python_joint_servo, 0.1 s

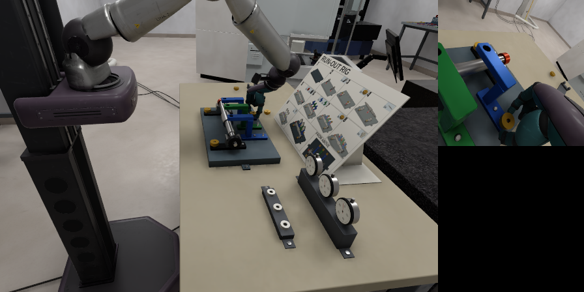R joints 14 64 24 71 14 62 -119, 579 91 914, -1 -1 -100, -34 94 -1, 17, tips 15 24 125, 15 69 126, 7 44 75, -9 40 68, -20 39 62. Torso joints 775. Base. Camera 241 -739 1331, 20 81 -55, 98 -22 4
arm.servo_j([0.241, 1.110, 0.410, 1.237, 0.249, 1.085, -2.069])
arm.gripper.move(0.017)
arm.move_thumb(0.015, 0.024, 0.125)
arm.move_index(0.015, 0.069, 0.126)
arm.move_middle(0.007, 0.044, 0.075)
arm.move_ring(-0.009, 0.040, 0.068)
arm.move_little(-0.020, 0.039, 0.062)
torso.move(0.775)
base.move(0.000, 0.000, 0.000)

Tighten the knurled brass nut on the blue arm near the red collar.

arm.gripper.move(0.015)
arm.move_thumb(0.002, 0.027, 0.125)
arm.move_index(0.028, 0.066, 0.126)
arm.move_ring(-0.009, 0.040, 0.067)
arm.move_little(-0.020, 0.039, 0.061)
